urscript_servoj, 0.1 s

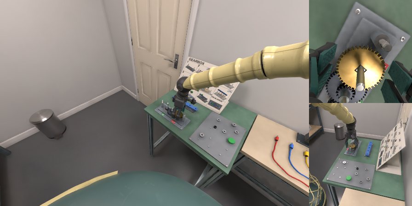R joints 120 -7 53 96 -57 -51 -16, 620 253 54, 0 1 -100, -99 -12 -1, 78. Torso joints 655. Camera 115 52 640, 57 45 -69, 63 -78 0
servoj([2.0878, -0.1255, 0.9183, 1.6712, -0.9910, -0.8842, -0.2789])
rq_move(77)
set_torso([0.655])

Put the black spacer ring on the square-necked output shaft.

servoj([2.0985, -0.1204, 0.9245, 1.6762, -0.9839, -0.8907, -0.2817])
rq_move(66)
